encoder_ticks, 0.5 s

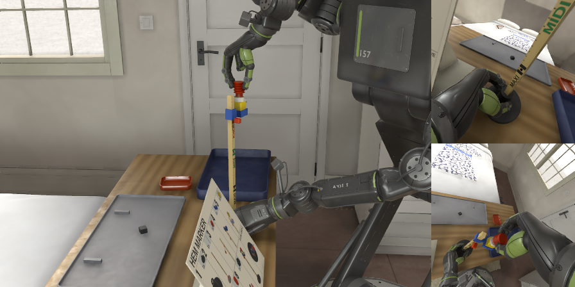R joints 128 39 -121 131 -86 100 -22, 350 -216 402, 3 4 -100, 27 -96 -3, 22, tips 15 27 124, 23 64 125, 6 64 125, -10 43 56, -22 42 51. L joints 26 2 -76 61 -26 -15 125, 394 -189 33, -5 -79 -61, -100 5 1, 29, tips 15 -24 124, 24 -67 125, 6 -69 125, -10 -43 56, -22 -42 51. Torso joints 426. Base. Camera 1097 785 712, -52 -78 -35, -83 56 -3
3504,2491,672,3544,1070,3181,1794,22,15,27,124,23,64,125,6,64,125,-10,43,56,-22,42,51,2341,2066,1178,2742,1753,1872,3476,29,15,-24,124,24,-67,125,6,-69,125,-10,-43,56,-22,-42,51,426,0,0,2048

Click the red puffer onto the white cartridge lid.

3484,2488,661,3544,1049,3170,1804,6,19,61,110,21,48,119,5,45,116,-10,43,56,-21,42,51,2337,2062,1182,2735,1747,1878,3476,14,18,-57,112,21,-48,118,6,-54,120,-11,-44,55,-22,-42,51,426,0,0,2048
